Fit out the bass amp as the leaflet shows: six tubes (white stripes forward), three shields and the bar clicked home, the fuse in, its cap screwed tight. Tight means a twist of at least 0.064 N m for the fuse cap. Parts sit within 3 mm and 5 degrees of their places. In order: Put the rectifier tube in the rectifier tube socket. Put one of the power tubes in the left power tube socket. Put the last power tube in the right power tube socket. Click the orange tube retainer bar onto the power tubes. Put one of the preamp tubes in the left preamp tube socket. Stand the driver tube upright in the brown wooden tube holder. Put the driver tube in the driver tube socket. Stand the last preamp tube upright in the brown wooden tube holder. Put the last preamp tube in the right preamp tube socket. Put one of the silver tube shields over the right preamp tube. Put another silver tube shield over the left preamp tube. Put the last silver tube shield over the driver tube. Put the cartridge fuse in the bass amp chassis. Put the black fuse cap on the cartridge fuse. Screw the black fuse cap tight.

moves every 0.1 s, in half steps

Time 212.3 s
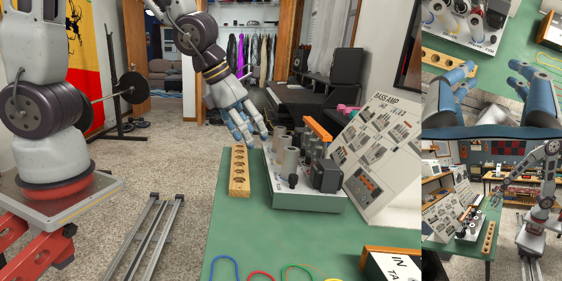C520 R523543389550587505525491403059t519462647i518537647m482537647r482462647e422426390

R463468498499500504500
R480484498
hold
hold
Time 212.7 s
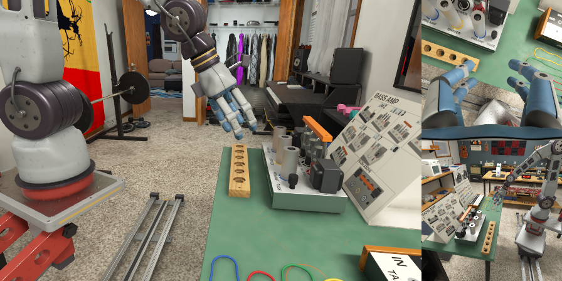C520 R518539389548588504525491404059t519462647i518538647m482538647r482462647e414425390

hold
hold
hold
hold
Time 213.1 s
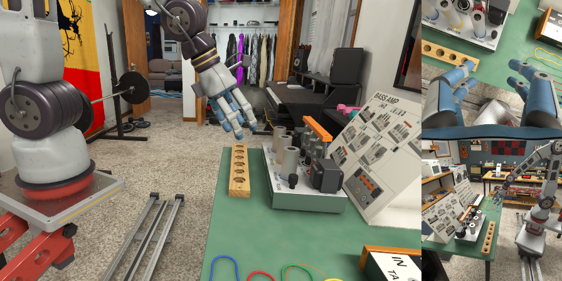C520 R518539389548588504525491404059t519462647i518538647m482538647r482462647e414425390

hold
hold
hold
hold
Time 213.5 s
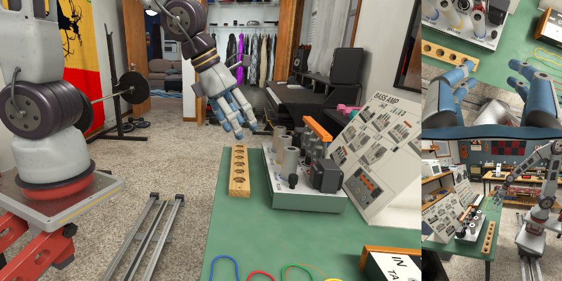C520 R518539389548588504525491404059t519462647i518538647m482538647r482462647e414425390

done
